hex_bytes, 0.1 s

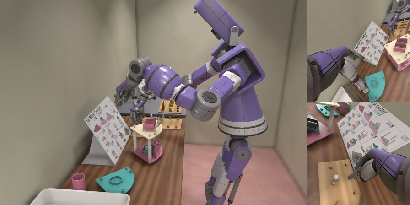R -122 698 1694, 0 100 0, -80 0 -61, 13, tips 15 32 125, 24 59 126, 6 60 126, -10 41 66. L -120 393 1119, 0 100 0, 73 0 -68, 96, tips 15 12 123, 24 -105 124, 6 -106 125, -10 -41 66. Base. Camera 1566, 0 32 95, 100 1 0

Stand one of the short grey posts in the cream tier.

800800800800800800FFF8058517F27F68127F88007D37F5800800800800800800800800800000800800800800800800800800800800800800800800800
